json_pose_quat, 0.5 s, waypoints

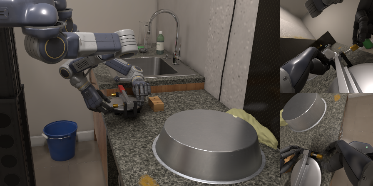R 285 102 77, 65 45 -60, 14 -86 -49, 28, tips 15 25 124, 24 68 125, 6 68 125, -10 41 66, -21 39 59. L 428 117 72, 2 -69 -72, -2 72 -69, 0, tips 15 -41 124, 24 -50 125, 6 -50 125, -10 -41 61, -22 -41 55. Base. Camera 215 -1152 617, 15 92 -36, 99 -16 1
{"right": {"position": [0.285, 0.102, 0.077], "rotation": [0.263, -0.895, 0.025, -0.358], "gripper": 0.028, "thumb": [0.015, 0.025, 0.124], "index": [0.024, 0.068, 0.125], "middle": [0.006, 0.068, 0.125], "ring": [-0.010, 0.041, 0.066], "little": [-0.021, 0.039, 0.059]}, "left": {"position": [0.428, 0.117, 0.072], "rotation": [0.006, -0.015, 0.928, -0.373], "gripper": 0.000, "thumb": [0.015, -0.041, 0.124], "index": [0.024, -0.050, 0.125], "middle": [0.006, -0.050, 0.125], "ring": [-0.010, -0.041, 0.061], "little": [-0.022, -0.041, 0.055]}, "base": [0.000, 0.000, 0.000]}

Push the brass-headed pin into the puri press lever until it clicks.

{"right": {"position": [0.276, 0.106, 0.072], "rotation": [0.265, -0.895, 0.023, -0.358], "gripper": 0.025, "thumb": [0.015, 0.027, 0.124], "index": [0.024, 0.066, 0.125], "middle": [0.006, 0.066, 0.125], "ring": [-0.010, 0.041, 0.065], "little": [-0.021, 0.039, 0.060]}, "left": {"position": [0.427, 0.117, 0.072], "rotation": [0.005, -0.016, 0.926, -0.377], "thumb": [0.015, -0.044, 0.123], "index": [0.023, -0.048, 0.124], "middle": [0.006, -0.048, 0.124], "ring": [-0.010, -0.040, 0.062], "little": [-0.021, -0.040, 0.054]}}
